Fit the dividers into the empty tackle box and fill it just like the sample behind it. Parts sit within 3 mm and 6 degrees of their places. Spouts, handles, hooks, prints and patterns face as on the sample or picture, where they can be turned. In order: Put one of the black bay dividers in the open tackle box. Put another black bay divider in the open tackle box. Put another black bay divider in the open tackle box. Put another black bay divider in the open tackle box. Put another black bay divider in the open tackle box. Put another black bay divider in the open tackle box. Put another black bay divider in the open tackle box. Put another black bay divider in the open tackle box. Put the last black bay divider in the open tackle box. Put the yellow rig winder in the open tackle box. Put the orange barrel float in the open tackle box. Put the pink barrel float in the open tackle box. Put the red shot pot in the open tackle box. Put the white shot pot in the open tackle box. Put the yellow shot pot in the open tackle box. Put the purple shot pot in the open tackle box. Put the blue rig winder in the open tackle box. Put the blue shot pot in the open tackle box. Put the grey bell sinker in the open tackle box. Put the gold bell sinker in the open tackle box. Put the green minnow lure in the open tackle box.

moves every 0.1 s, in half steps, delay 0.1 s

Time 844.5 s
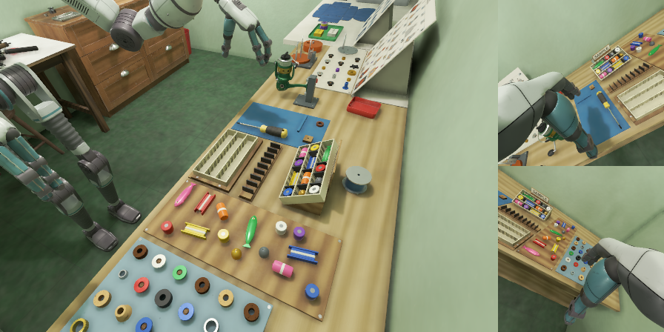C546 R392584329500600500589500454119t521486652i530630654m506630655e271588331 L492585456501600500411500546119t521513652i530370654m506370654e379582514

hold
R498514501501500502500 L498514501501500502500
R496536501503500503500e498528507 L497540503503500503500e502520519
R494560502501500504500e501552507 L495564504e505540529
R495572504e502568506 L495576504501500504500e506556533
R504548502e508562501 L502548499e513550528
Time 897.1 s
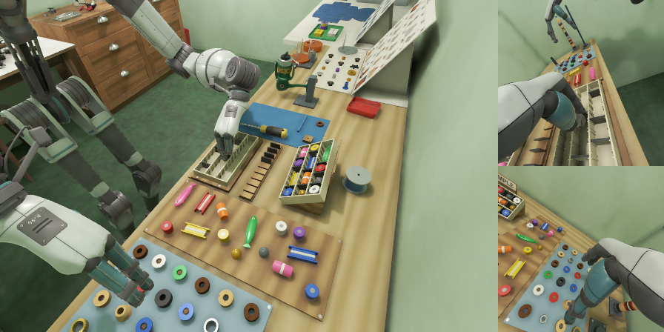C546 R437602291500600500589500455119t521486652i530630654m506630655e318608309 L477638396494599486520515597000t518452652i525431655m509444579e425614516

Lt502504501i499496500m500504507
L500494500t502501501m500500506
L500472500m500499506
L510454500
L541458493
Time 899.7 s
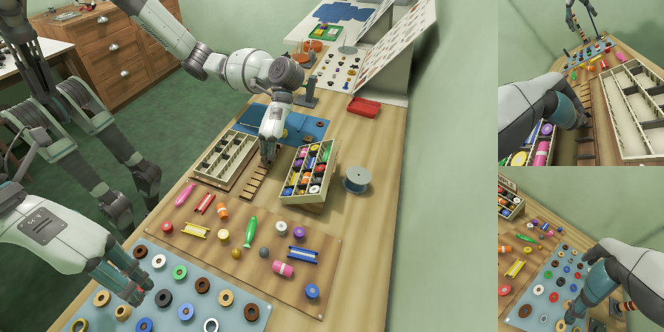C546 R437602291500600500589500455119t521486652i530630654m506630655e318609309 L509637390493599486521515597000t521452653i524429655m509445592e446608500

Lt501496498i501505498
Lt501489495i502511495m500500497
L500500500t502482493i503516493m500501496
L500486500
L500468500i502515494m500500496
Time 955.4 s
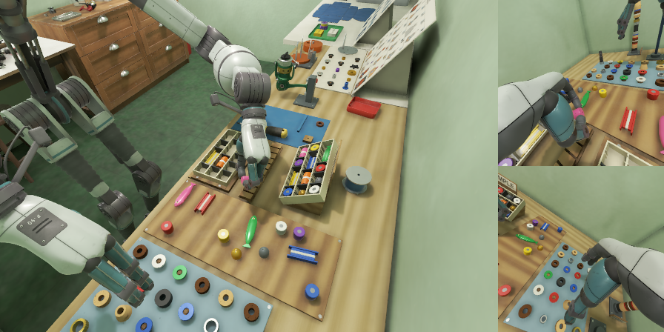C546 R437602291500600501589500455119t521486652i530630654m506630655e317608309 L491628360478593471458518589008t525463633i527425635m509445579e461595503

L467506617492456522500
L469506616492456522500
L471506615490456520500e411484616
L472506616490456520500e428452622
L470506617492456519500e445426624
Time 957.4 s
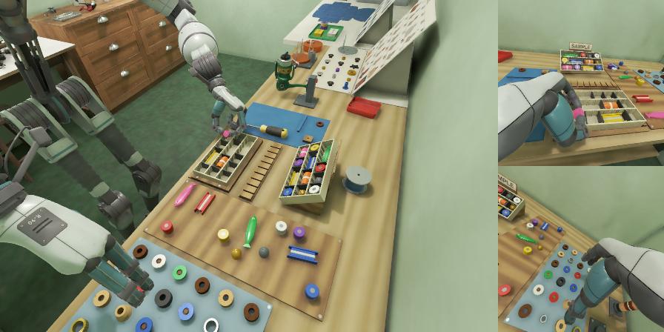C546 R437602291500600500589500455119t521486652i530630654m506630655e318609309 L476637416483578440405504532008t525463633i527425635m509445579e419579563

L500506500
hold
hold
Lt500496499i501504498m500499499
Lt500499500i500501500m500500499
Lt500501500i500499500m500501500
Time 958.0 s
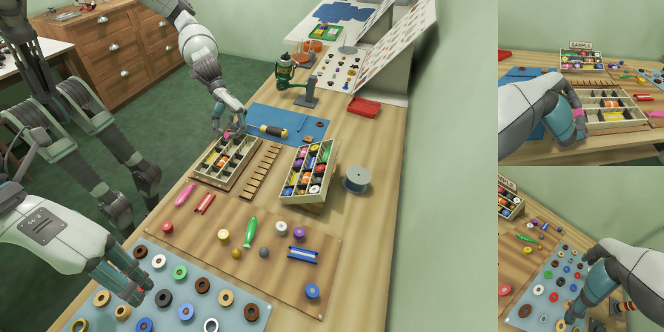C546 R437602291500600500589500455119t521486652i530630654m506630655e318609309 L476638416483578440405504532008t524463633i527425635m509444579e418580563

Lm500501501
Lt500501500i500499500
Lt500501500i500499500
Lt500504500i499497500
Lt500507500i499492500m500500504
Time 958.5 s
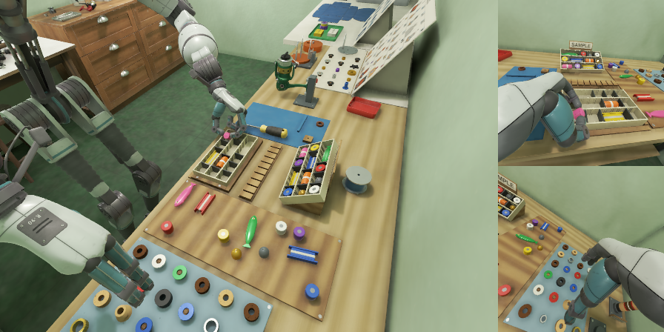C546 R437602291500600500589500455119t521486652i530630654m506630655e318609309 L476638416483578440405504532010t524465633i527423636m509445580e418580563

Lt500508501i499490499m500500507
Lt500504500m500500507
Lt500501500m500500508
Lt500499499m500500506
L499496498t500499500m500500505
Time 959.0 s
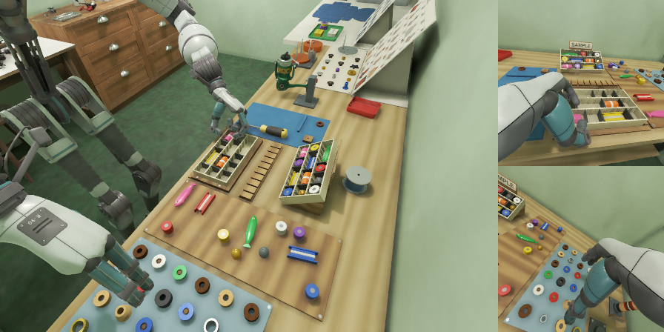C546 R437602291500600500589500455119t521486652i530630654m506630655e318609309 L476638416483578440405504532023t524472633i525413635m509446590e418580563

L497478492503500500500
L491462479506502498500
L477464439512504493500
L462480400520506490500e522590409
L451490376524508489500e528612374
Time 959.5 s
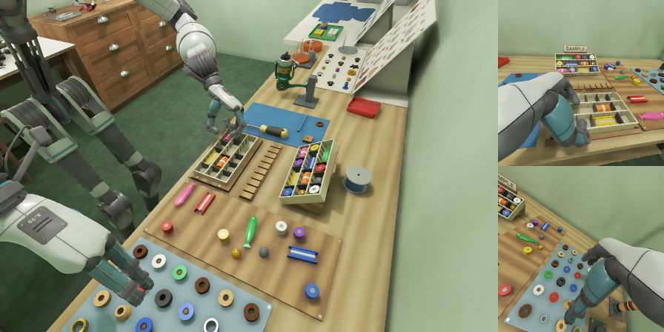C546 R437602292500600500589500455119t521486652i530630654m506630655e318608309 L473632408484582445406504534022t524472633i525413635m509446593e420583559

L450494371526510487500
L449498370529510488500
L450494371527510486500
L447494371527510486500e530570324
L447498371527510489500e528552323
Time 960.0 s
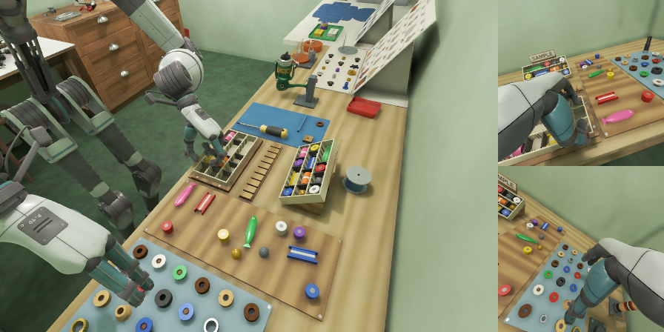C546 R437602291500600500589501455119t521486652i530630654m506630655e318608309 L460632376491594467410506543022t524472633i525413635m509446593e427611521

L450498371527510489500e524538321
L448498373526510487500e516526322
L449500377526510487500e510512332
L452506387524508489500e504502349
L466516418517506492500e498498394
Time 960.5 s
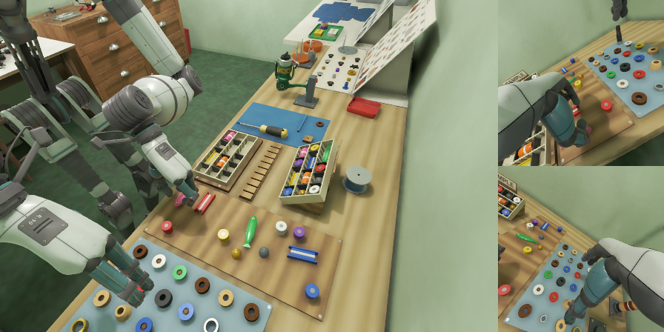C546 R437602291500600500589500455119t521486652i530630654m506630655e318608309 L446632341501600493415504552022t524472633i525413635m509446593e432619467

L479524450511506494500
L492518481
hold
hold
L500500500500500500500
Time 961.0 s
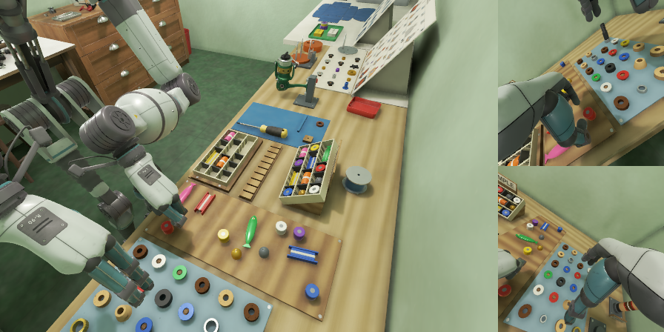C546 R437602291500600500589500455119t521486652i530630654m506630655e318608309 L444636335503600498416504554022t524472633i526413635m509446593e431619459

hold
L500502497
L497510490
L494522479
L494530482
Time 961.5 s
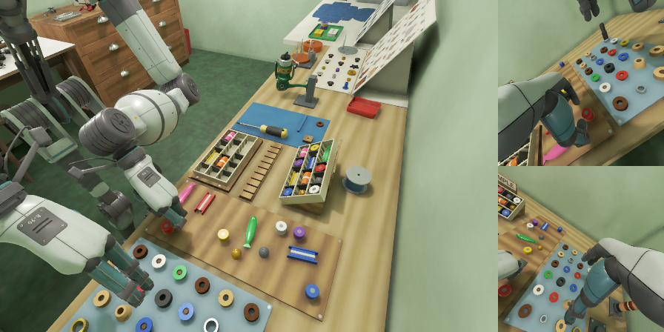C546 R437602291500600500589500455119t521486652i530630654m506630655e318608309 L443637334503600498416504554022t524472633i526413635m509446593e431619459

L498530491
L500522500
hold
hold
hold
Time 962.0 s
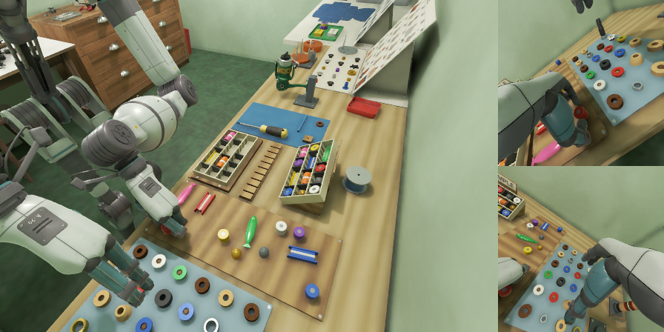C546 R437602291500600500589500455119t521486652i530630654m506630655e318608309 L443642332503600498416504554022t524472633i526413635m509446593e429620458

Lt500498500i500501501
Lt500495500i500504501
Li500505500
Lt500496500i501505500
Li501505500
Lt500498500i501505500
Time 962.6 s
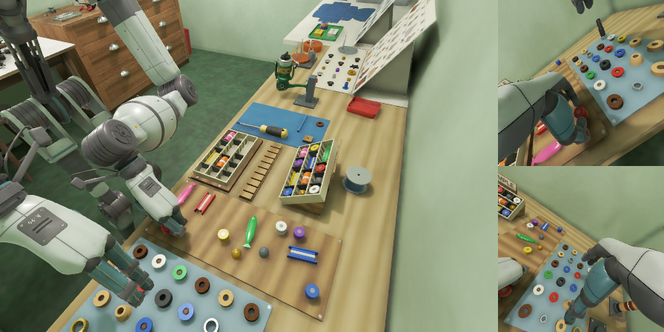C546 R437602291500600500589500455119t521486652i530630654m506630655e318608309 L443642332503600498416504554014t524466634i526419636m509446593e429620458

Lt500498500i500505500
Lt500497500i500505500
Lt500500499i500501499
Lt500498498i500503498m500500497
Lt500496497i501504497m500501496
hold
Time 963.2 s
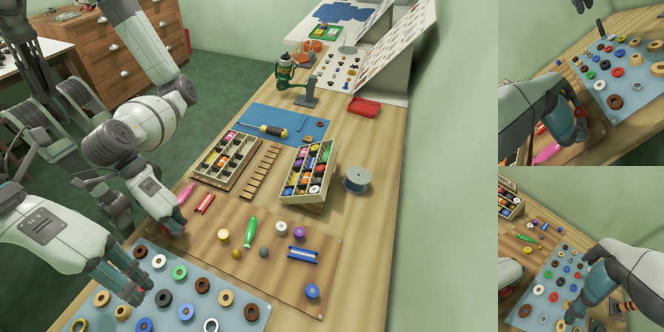C546 R437602291500600500589500455119t521486652i530630654m506630655e318608309 L443642332503600498416504554011t524465633i526422635m509446591e429620458

L500496500t500495499i501506498m500500496
L500474500m500500496e509494493
L502454503m500500496e514492489
L520450525500498500500m500500496e520492510
L539462556500496500500e524494540
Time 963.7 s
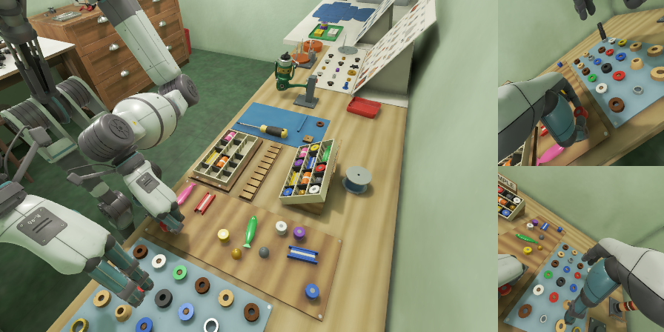C546 R437602291500600500589500455119t521486652i530630654m506630655e318608309 L443636333503600498416504554009t524464633i526423635m509446585e432619458

L557478580500494500500m500500496e529492569
L563492590e527490586
L569500594502496499500m500499497e524488595
L569502594502494499500e523484597
L567502595500494500500e520480596
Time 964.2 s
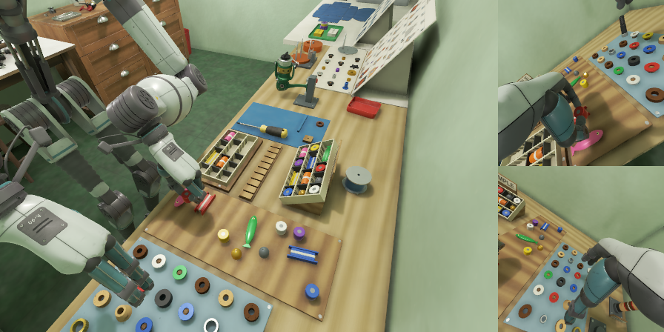C546 R437602291500600501589500455119t521486652i530630654m506630655e318608309 L458632354504600498414505551010t524464633i526423635m509446580e438616480

L567500595500494500500m500499499e518476598
L567500595e516472594
L569500594500494500500e513468594
L567502592e512464593
L562504589502496499500e509462589
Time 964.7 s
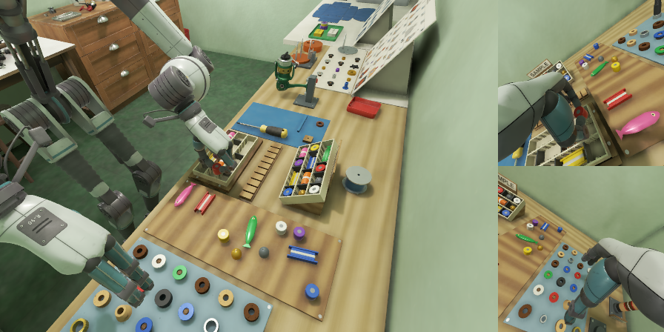C546 R437602291500600501589500455119t521486652i530630654m506630655e318608309 L474632376504600498412505547010t524464633i526423635m509444579e441611501

L548512571502496499500e503470569
L534518547e499480547
L517514522
L505506506500498500500
hold
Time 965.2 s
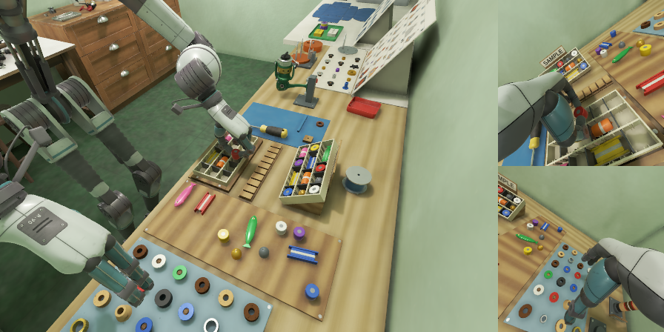C546 R437602291500600500589500455119t521486652i530630654m506630655e318609309 L485635392504600498411505545010t524464633i526423635m509444579e442604517

hold
L499504498502500499500
L498510497
L498514497
L499516498
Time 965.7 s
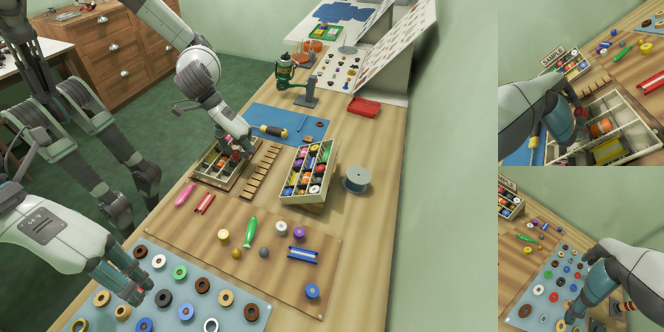C546 R437602291500600500589500455119t521486652i530630654m506630655e318608309 L485636391505600499410505544010t524464633i526423635m509444579e441605516

hold
L500504500
hold
hold
Lt500498499i500503499
Lt501500500i500501500
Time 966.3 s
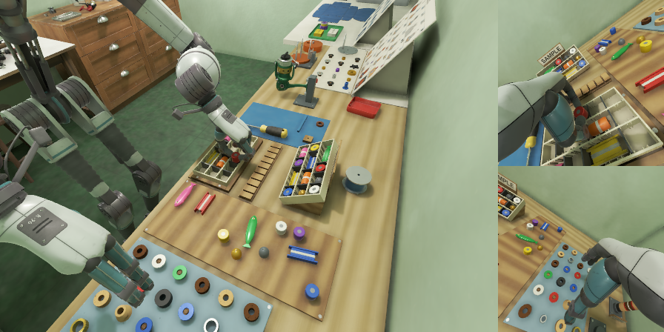C546 R437602291500600500589500455119t521486652i530630654m506630655e318608309 L485638391505600499410505544010t524464633i526423635m509444579e441605516

Lt500501500i500499500
hold
Lt500501500i500499500
Lt500502500
Lt500506500i500495499m500500501
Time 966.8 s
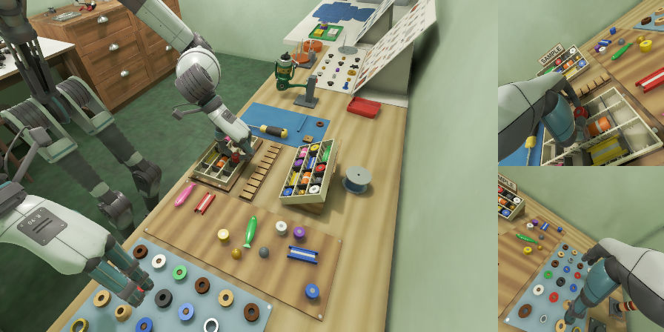C546 R437602291500600500589500455119t521486652i530630654m506630655e318608309 L485638391505600499410505544013t524466633i526421636m509444579e441605516

Lt500508500i499490499m500501506
Lt500505500i499492500m500502509
Lt500501500i499496500m500502509
L499488496500502500500t500498500m500500507
L502468486500504500500m500499505
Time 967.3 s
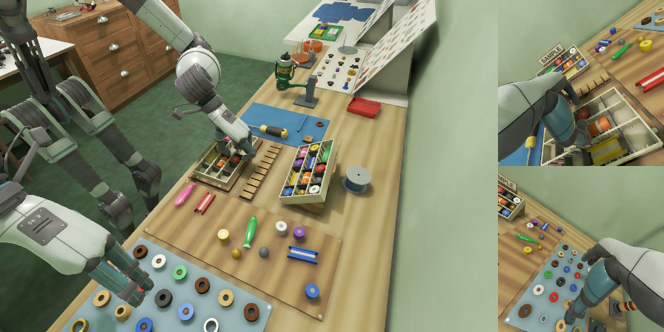C546 R437602291500600500589500455119t521486652i530630654m506630655e318608309 L485638391505600499410505544023t524473633i525412635m509447588e441605516

L508460455500512500500
L518472412500520500500m500500502e543500425
L520490377500526500500e548502399
L525496363500530500500e548500389
L524500362498530501500e543496387
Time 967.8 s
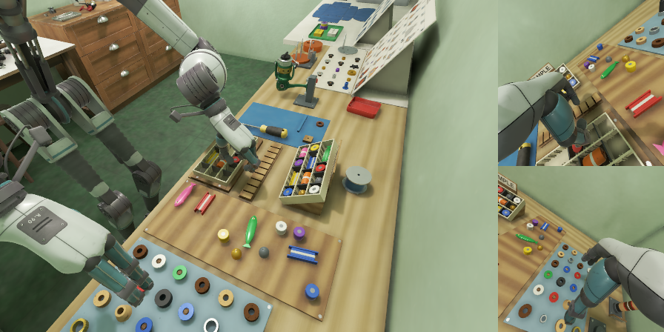C546 R437602291500600500589500455119t521486652i530630654m506630655e318608309 L488632372505600499418505558021t524471633i525412635m509446593e449605502

L527498362498530501500e542490388
L539498368498530501500e543480393
L558498376497534500500e546468400
L582500400497534500500e551456422
L606504437496534501500e554446450
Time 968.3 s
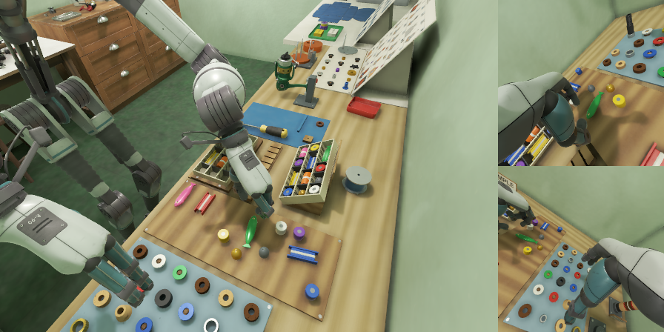C546 R437602291500600500589500455119t521486652i530630654m506630655e318608309 L499631338503600498438503578021t524471633i525412635m509446593e461601473

L606512470496528501500
L581520490496520501500
L544522498497512500500
L518512501
hold
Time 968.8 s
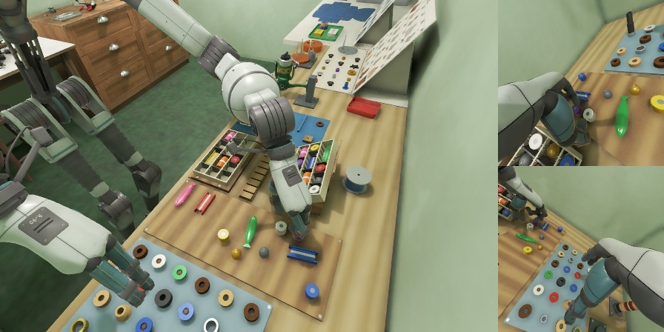C546 R437602291500600500589500455119t521486652i530630654m506630655e318608309 L519635332502600497454504589021t524471633i525412635m509446593e470591464

hold
hold
hold
L491512495
L481524489500502500500
L483534491
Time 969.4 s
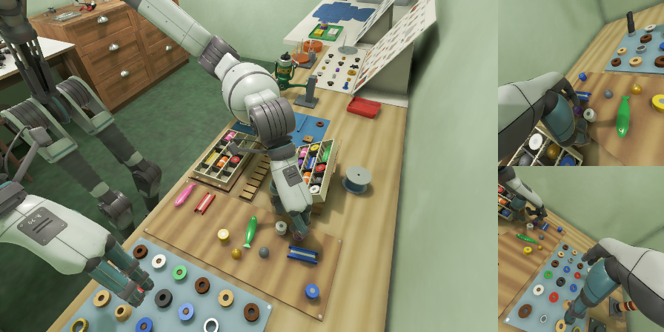C546 R437602291500600500589500455119t521486652i530630654m506630655e318608309 L517637331502600496454504589021t524471633i525412635m509446593e469592464

L493530498
L498522501
hold
hold
hold
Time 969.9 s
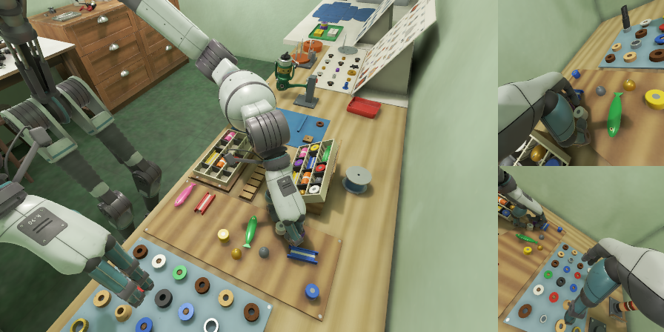C546 R437602291500600500589500455119t521486652i530630654m506630655e318608309 L516642330502600496455504589021t524471633i525412635m509446593e468594464

Lt500497500i500503500
Lt500495500i501505500
hold
Li501505500
Li500505500
Lt500499500i500505500
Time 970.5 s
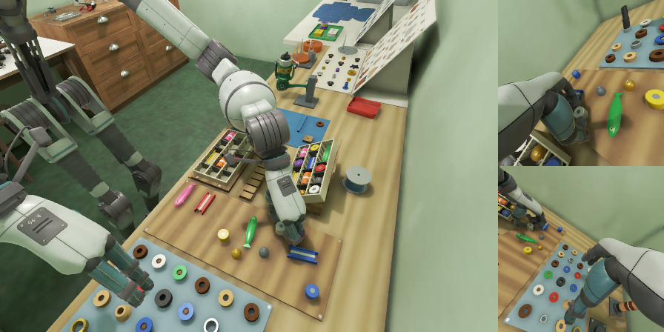C546 R437602291500600500589500455119t521486652i530630654m506630655e318608309 L516642330502600496455504589013t524466634i526419635m509446593e468594464

Lt500498500i500505500
Lt500499500i500500501
Lt500499499i500501499
Lt500497498i500503498m500500497
Lt500496498i501505497m500501496
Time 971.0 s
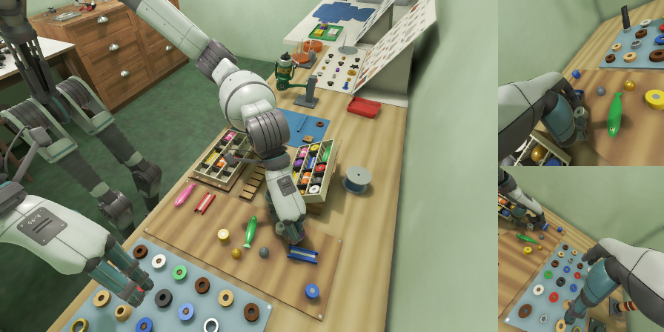C546 R437602291500600500589500455119t521486652i530630654m506630655e318608309 L516642330502600496455504589011t524465633i526421635m509446593e468594464

hold
L500486500t501495499i501506499m500500496
L500462500m500500496
L485448507500494500500m500500496
L455454520500484500500i501505498m500500496
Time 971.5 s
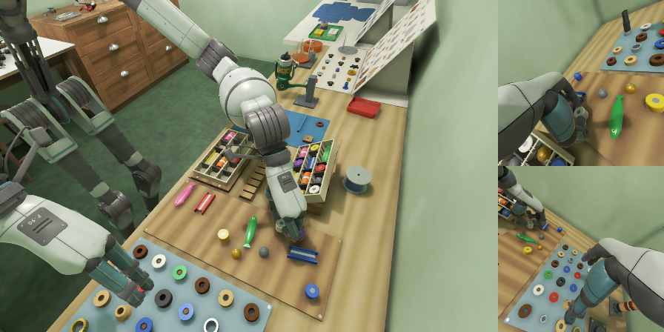C546 R437602291500600500589500455119t521486652i530630654m506630655e318608309 L516637330502600496454505589010t524465633i526423636m509446586e469593464

L424472537500474500500
L407486547500466500500m500500496e458544543
L405498564500462500500e450546550
L414502578503462500500e447544559
L425502589503466500500m500499498
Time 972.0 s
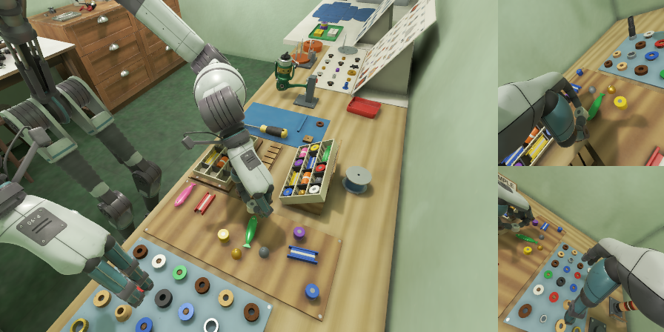C546 R437602291500600501589500455119t521486652i530630654m506630655e318608309 L496632342503600496432505573009t524465633i527423636m509446581e461601474

L434502597502468499500
L441504603502468499500
L443504603503470500500m500498499e453522573
L453510585503474500500e460516559
L469518560503478500500e465512540
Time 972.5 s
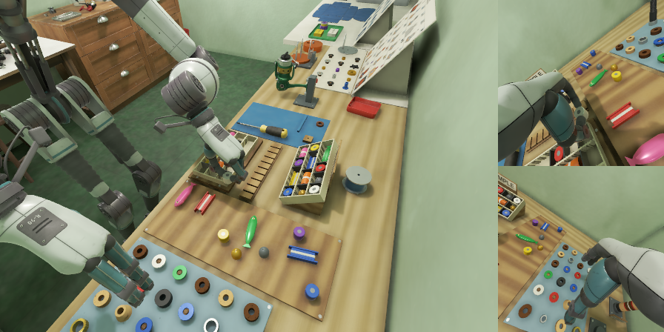C546 R437602291500600501589500455119t521486652i530630654m506630655e318608309 L480632367505600497415506552010t524465633i527423636m509444579e447609492

L483520534503486500500e475510520
L494512515e489504506
Le499502498
hold
hold
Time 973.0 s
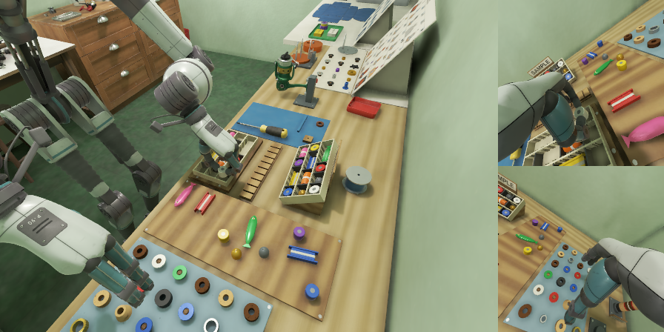C546 R437602291500600500589500455119t521486652i530630654m506630655e318608309 L476635374505600498411506545011t524465633i527423636m509444578e441611498

L500506500501498502500
L503510500
L503516500
L501516502
L500512500
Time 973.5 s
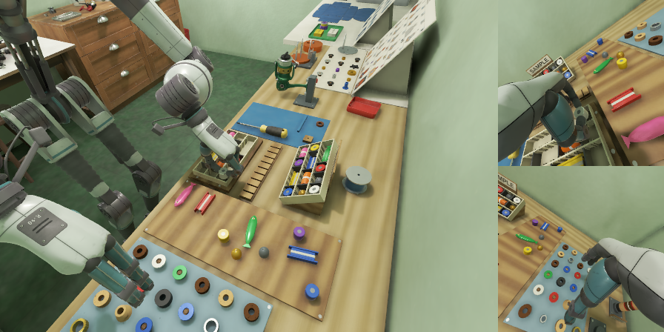C546 R437602291500600500589500455119t521486652i530630654m506630655e318608309 L477637374504600499410505544011t524465633i527423636m509444578e441612498

L500504500
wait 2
Lt500497499i500503499
Lt500499500i500501500
Lt500501500i500499500
hold
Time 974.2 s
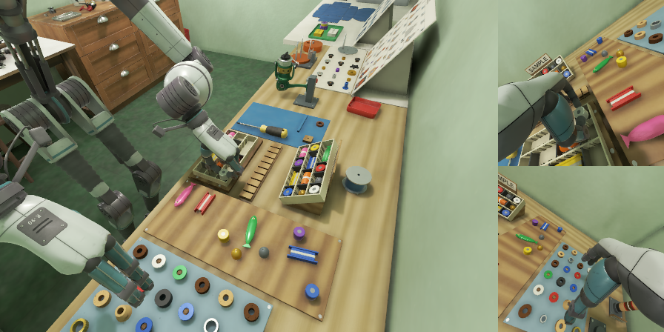C546 R437602291500600500589500455119t521486652i530630654m506630655e318608309 L477638374504600499410505544011t524465634i526423636m509444578e440612498

Lt500502499i500499499
Lt500502500i500499500
Lt500506501i499495499m500500501
Lt500507501i499491500m500501506
Lt500504500m500500507
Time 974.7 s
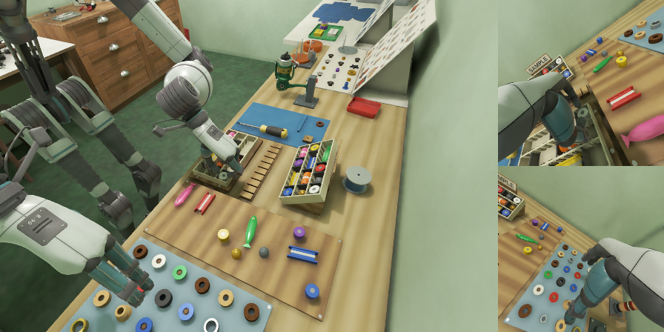C546 R437602291500600500589500455119t521486652i530630654m506630655e318608309 L477638374504600499410505544016t524468634i526420636m509444578e440612498

Lt500500499m500500507
Lm500500507
Lm500501506
L500488497m500501505
L501468489m500501503
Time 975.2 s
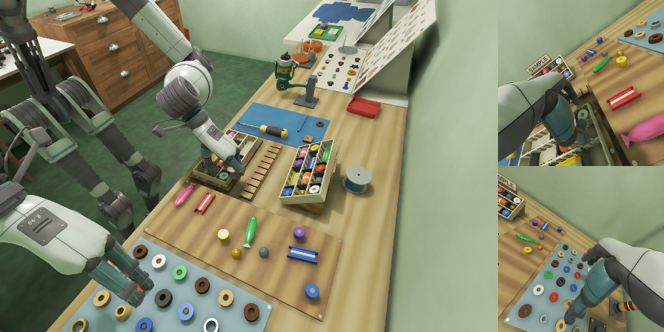C546 R437602291500600500589500455119t521486652i530630654m506630655e318608309 L477638374504600499410505544023t524471633i525412636m509445590e440612498

L503460459e520498448
L509472417500498500500e523504406
L510488383500496500500e515508374
L510498370500494500500e509506363
L510498370500494500500e506498368
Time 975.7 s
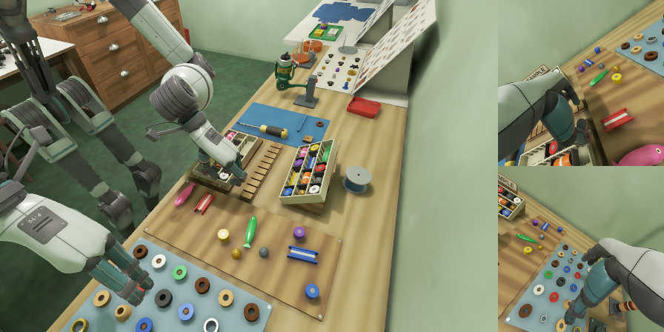C546 R437602291500600500589500455119t521486652i530630654m506630655e318608309 L478632359504600499410504543022t524471633i525412636m509446592e444613481

L511502375498496501500e502492374
L508510394e497490398
L506522427499498498500e492494435
L502522460499498498500e492498468
L502512486
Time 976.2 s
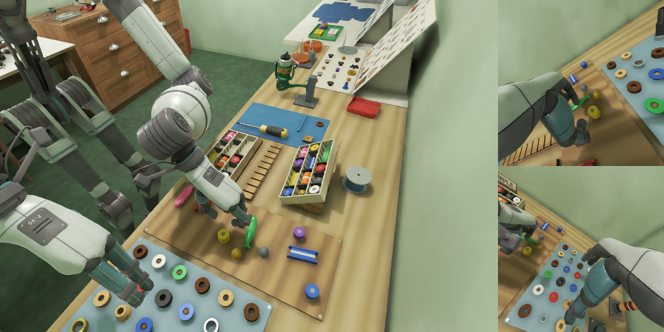C546 R437602291500600500589500455119t521486652i530630654m506630655e318608309 L481635329504600499408503539022t524471633i525412636m509446592e444611451

hold
hold
hold
L495514491
L492526483
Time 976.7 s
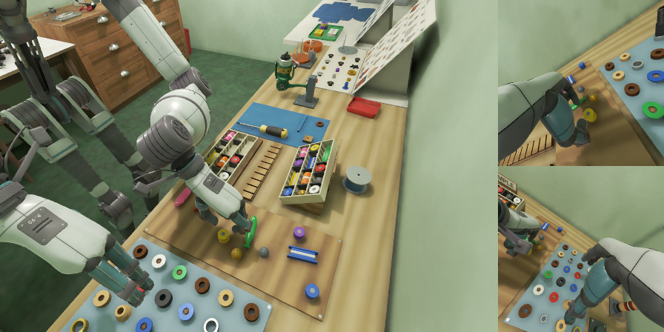C546 R437602291500600500589500455119t521486652i530630654m506630655e318608309 L481635329504600499408504539022t524471633i525412636m509446592e444611451

L493532485
L498528494499498498500
L499518498
L500508500
hold
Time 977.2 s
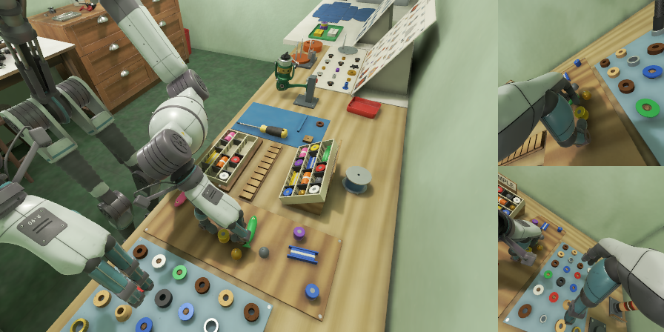C546 R437602291500600500589500455119t521486652i530630654m506630655e318608309 L480642326504600498408505538022t524471633i525412636m509446592e441612450

hold
Lt500498500i500502500
Lt500495500i500505500
Li500505500
Li501505500
Lt500498500i501505500
